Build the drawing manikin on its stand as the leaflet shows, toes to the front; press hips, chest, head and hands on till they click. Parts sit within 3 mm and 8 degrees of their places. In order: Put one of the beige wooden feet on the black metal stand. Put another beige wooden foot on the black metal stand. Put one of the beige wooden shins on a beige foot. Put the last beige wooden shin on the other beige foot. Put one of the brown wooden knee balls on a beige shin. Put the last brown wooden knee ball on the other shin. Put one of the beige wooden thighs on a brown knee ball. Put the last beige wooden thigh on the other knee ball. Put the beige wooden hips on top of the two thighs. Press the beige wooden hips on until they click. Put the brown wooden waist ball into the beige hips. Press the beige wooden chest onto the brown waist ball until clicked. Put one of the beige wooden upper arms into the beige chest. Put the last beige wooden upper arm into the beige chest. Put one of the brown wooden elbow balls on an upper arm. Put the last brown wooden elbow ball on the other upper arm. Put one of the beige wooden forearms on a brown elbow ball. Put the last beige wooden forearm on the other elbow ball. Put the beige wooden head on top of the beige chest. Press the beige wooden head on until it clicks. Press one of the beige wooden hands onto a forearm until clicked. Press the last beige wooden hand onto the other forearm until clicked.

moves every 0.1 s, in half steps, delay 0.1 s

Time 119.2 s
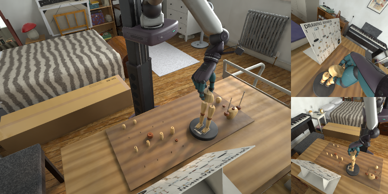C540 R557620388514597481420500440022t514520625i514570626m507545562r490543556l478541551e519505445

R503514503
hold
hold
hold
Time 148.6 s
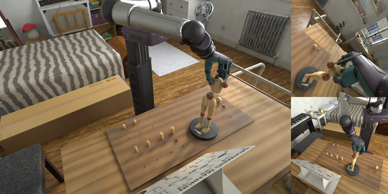C540 R560601390509598482589500546033t515522624i524569626m506570625r490542556l478541551e464541437

R476476491515466508500
R484496497510476507500
R493514499504486504500
R496520502
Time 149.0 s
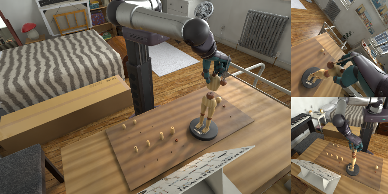C540 R557599388508599490581500559033t515522624i524569626m506570625r490542556l478541551e469543435

R500514503
hold
hold
hold
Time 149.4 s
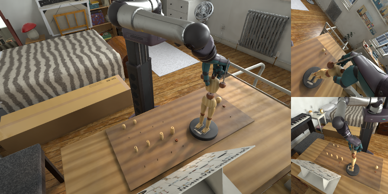C540 R557601388507599490580500560033t515522624i524569626m506570625r490542556l478541551e469544434

hold
hold
hold
R500498506
R502498507
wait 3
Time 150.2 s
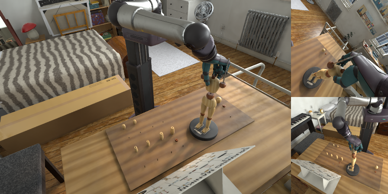C540 R557601389507599490580500560033t515522624i524569626m506570625r490542556l478541551e469544434

hold
R503500503501500501500
R504502504503502503500
R504504504
hold
R499504501
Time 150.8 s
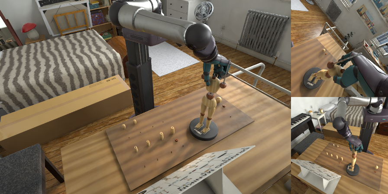C540 R558602389506599491580500559033t515522624i524569626m506570625r490542556l478541551e470544434

R499506501
R500508503
R500510503
R500510503
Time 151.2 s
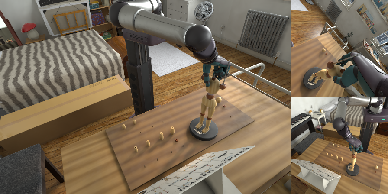C540 R558603389506599491581500559033t515522624i524569626m506570625r490542556l478541551e470544434

R500510503
hold
hold
hold
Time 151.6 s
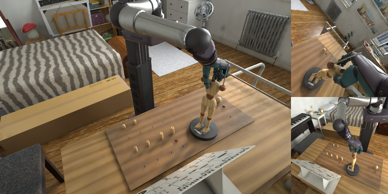C540 R558605389506599491581500559033t515522624i524569626m506570625r490542556l478541551e470545434

hold
R499500504
R499504504
R499510504
R500516503e499518499
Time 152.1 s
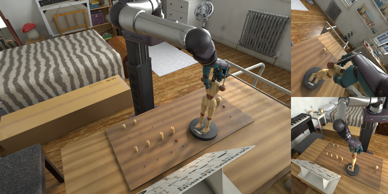C540 R558605389506599491581500559032t515522624i524569626m506571625r490542556l478541551e470545434

R500520503
R500526503
hold
hold
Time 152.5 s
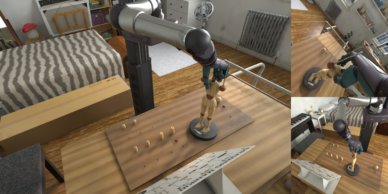C540 R558606389506599491581500559032t515522624i523568625m506570625r490542556l478541551e470547434

hold
R499520501
R499510501
R499502501
R499500501
R499498501
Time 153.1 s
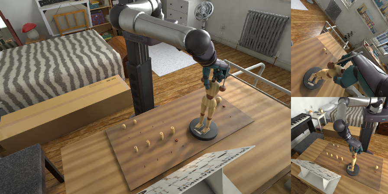C540 R558606389506599491581500559032t515521624i523568625m505570625r490542556l478541551e470546434

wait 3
R499502504t501518496i499491498m500492498
Rt499500500i500499500m500499500
Rt500498500i500502500m500502500
R497500503t500496500i500504500m500504500
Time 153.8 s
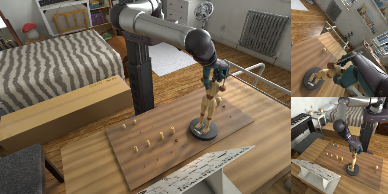C540 R558606389506599491581500559036t515519624i524570625m506571625r490542556l478541551e470546434

R499482501t500491500i500511500m500511500r500499502l500499501
R500460503i500511500m500511500r501497503l501497503
R500430503t500496500i500507500m501505500r500499506l501498505
R499412504r500500504
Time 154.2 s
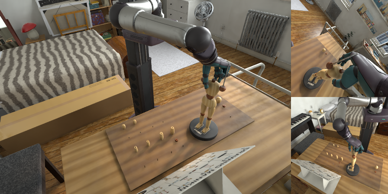C540 R558601389506599491581500559055t515511624i524581625m506582625r490540560l479539554e470543434

R500398503t500501500r500499503e507454507
R500396503t500501500r500500502l500500502e512456505
R502406504r500500502e512462505
R502424504r500500502l500500502
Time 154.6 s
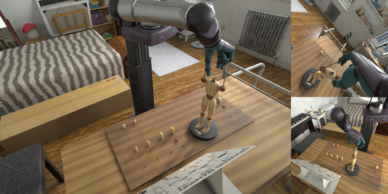C540 R558585389506599491581500559054t515512624i524581626m507581625r490540563l478539557e471536435

R500452506r500500502
Rr500500502l501500502
hold
hold
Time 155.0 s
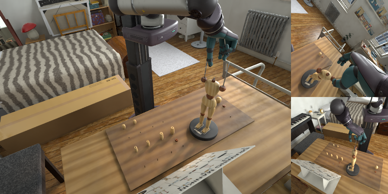C540 R558579389506599491581500559054t515512624i524581626m507581625r490540566l479539560e472533436

hold
Ri500501500m500499500
Rt500495501i498507501m499490497
Rt500486501i495516501m498471480
Rt500479499i494519499m499466460
Rt501482498i494516497m501477457
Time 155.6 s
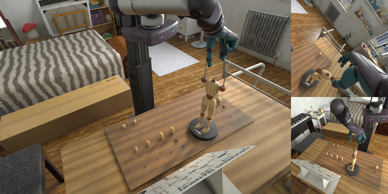C540 R558579389506599491581500559059t515502626i520594627m504558612r490540566l479539560e472533436

Rm501492475
R500498503t500496499m501498492
Rm500500496
hold
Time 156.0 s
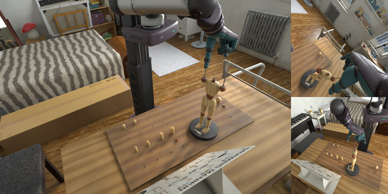C540 R558579389506599491581500559071t515488623i516606624m506543578r490540566l479539560e472533436

R503488497t500511501i500489501
R509472487
R499474477503508500500t500514501i500487501
R473498473506520503500t500512500i500487500
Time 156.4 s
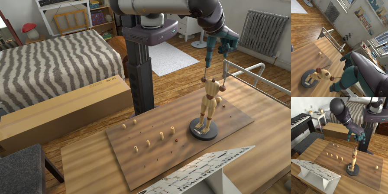C540 R559576387506599491581500559056t515498624i516595625m506544575r490540566l479539560e474532435

R442532475509532505500t500512500i500487500
R421558480510540507500t500512500i500488500
R414578484512542505500t500511500i500488500e435526522
R419590488512544505500t500510500i500494500e435534522
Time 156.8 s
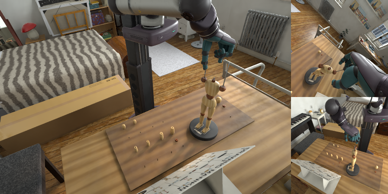C540 R549582383502600496590500544033t515513625i516579625m506544575r490540566l479539560e467534438

R426598489513544504500t500508500i500495500e439544520
R433604491513544504500t500500499i500496500
R440608492513544504500t501510498i501484497m501500497r500501498l500500498
R443612491511544502500t500505499i500495499m500500499r500501500l500500499
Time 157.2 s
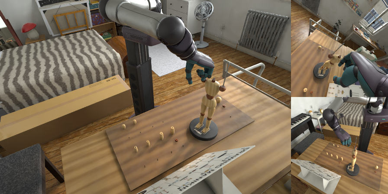C540 R537599381500600504598500519021t515521624i516571625m506543574r490540566l479539560e458541441

R446612494513544501500t501516497i501488497m500500498r500501498l500500498
R449616494513544501500t500496501i499507502m500500502r500500501l500500501e464552519
R452618494513544498500e467556519
R453620495513544498500t499491502e471558517
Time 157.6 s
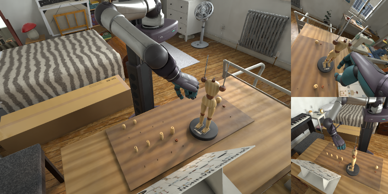C540 R528618379501599511600500494011t516529623i516565625m506543573r490540565l479539559e452549444

R453618495513544498500e474562514
R453620495513546498500
R454620494511544497500
R456622495510544495500
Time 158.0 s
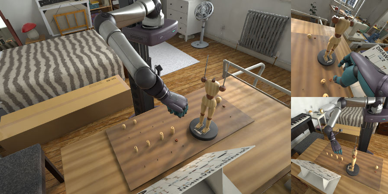C540 R520638378506598519595500468019t515522625i515570626m506543575r490540566l479539559e448559446

R460614499510538495500
R472600507507532495500
R485580511504522498500e494552516
R498558514e496540513
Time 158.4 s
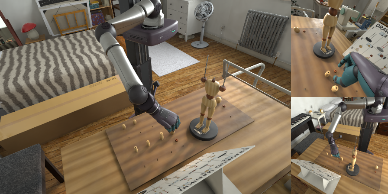C540 R515657378513597522586500449019t515522625i515570626m506543575r490540566l479539559e446570448

R502536513e500526506
Re500510503
hold
R502500504
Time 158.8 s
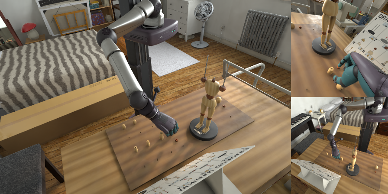C540 R515663379514597522584500446019t515522625i515570626m506543575r490540566l479539559e446573449

hold
hold
R505508507
R509520514
R514534518
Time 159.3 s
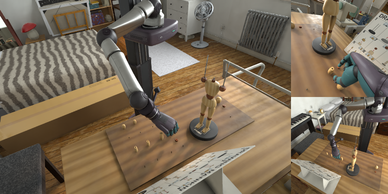C540 R515664380514597522584500446019t515522625i515570626m506543575r490540566l479539559e447573449

R515540522
R514538521
R511530518
R506518511
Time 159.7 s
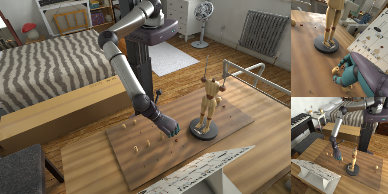C540 R517671383514597522584500446019t515522625i515570626m506543575r490540566l479539559e447577450

hold
hold
hold
hold
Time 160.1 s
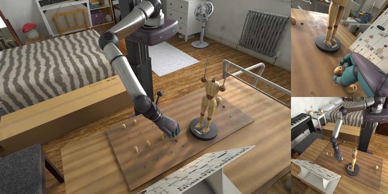C540 R518672384514597522584500446019t515522625i515570626m506543575r490540566l479539559e448578450

R500498503t500507500i500494500
hold
Rt500506500i500493500
Rt500505500i500493500
Rt500504500i500493500
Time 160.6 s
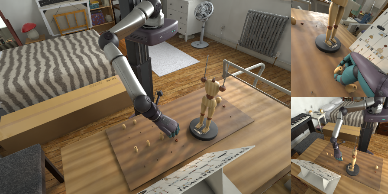C540 R518672384514597522584500446008t515530625i515563626m506543575r490540566l479539559e447577450

Rt500501499i500496499
Rt500505498i501493497m500500499
Rt501510497i502489496m500500497r500500497l500500498
Rt501512497i502487496l501500497
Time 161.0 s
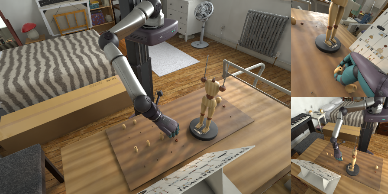C540 R518672384514597522584500446007t515530624i515561626m506544573r490540565l479539559e448577450

Rm500500497r500500497
Rm500500497r500500497l501501497
Rm500500497r500500497
Rm500500497r500500497l500500498
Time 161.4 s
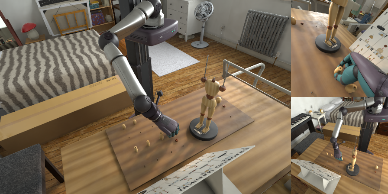C540 R518672384514597522584500446007t515531624i515561626m506544570r490540561l479540555e448577450

Rm500500497r500500497l500500498
hold
Rm500500497r500501498l500501498
R500496503
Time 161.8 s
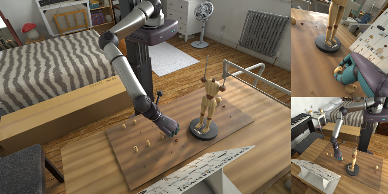C540 R518672384514597522584500446007t515531624i515561626m507544566r490541558l479540553e447577450

R500478503m500500497r499501498
R500454503
R502422504m500501498r500501499l500501499
R504396504501502499500
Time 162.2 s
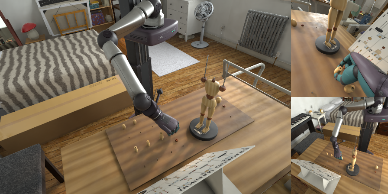C540 R518666384514597522584500446007t515531624i515561626m507544563r490542556l478541551e446573450

R515378508501504499500e476410508
R526368510501508499500r499501499e481400507
R538366515500510500500e490390508
R545366519500512500500e499382507
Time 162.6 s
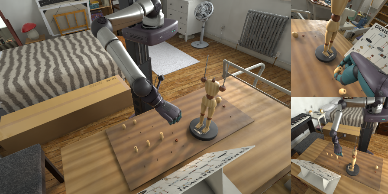C540 R521645385515597521582500443007t515531624i515561626m507545563r490543556l478542551e443556450

R548366522500514500500e505384510
R548366522501514499500e513380512
R546368520501514499500e518384516
R549368520500514500500e525384520
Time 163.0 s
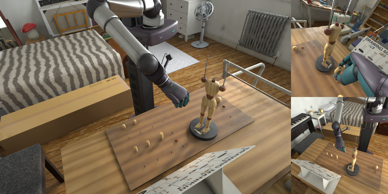C540 R530620388517597520576500435007t515531624i515561626m507545563r489543556l478542551e445536452

R549366520500514500500
R551368522500514500500
R549366520500514500500
R549366520500514500500
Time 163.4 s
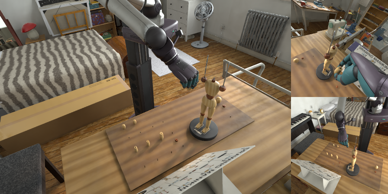C540 R537601391518597518571500430007t515531624i515561626m507545563r489543556l478542551e450517457

R548366522501514499500
R548368522501514499500e540412545
R548368522500514500500e542418546
R546376520500514500500e542426546
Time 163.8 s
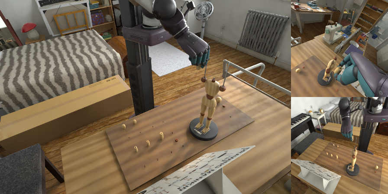C540 R545579394520597517565500424007t515531624i515561626m507545563r489543556l478542551e457501464

R538408518500512500500e537446536
R528450514
R516490509501504499500
R507514504
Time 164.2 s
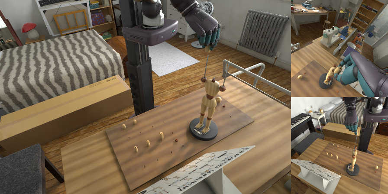C540 R551568396521597516561500421007t515531624i515561626m507545563r489543556l478542551e462494469

hold
R499510501
hold
hold
